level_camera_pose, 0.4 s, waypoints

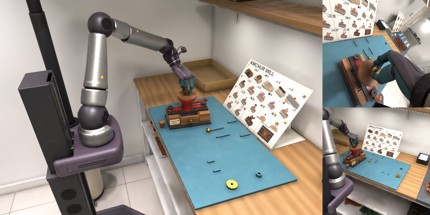R 97 557 1096, 2 100 -3, 70 -3 -71, 13, tips 15 31 124, 24 58 125, 6 59 125, -10 43 56, -22 42 51. Base. Camera 748, -3 51 86, 100 5 0
R524639524502600497570497429013t500500500i500500500m500500500r500500500l500500500 B500500500

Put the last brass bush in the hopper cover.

R524640524502600498570498429031t500491499i500512500m500511500r500499502l500498503
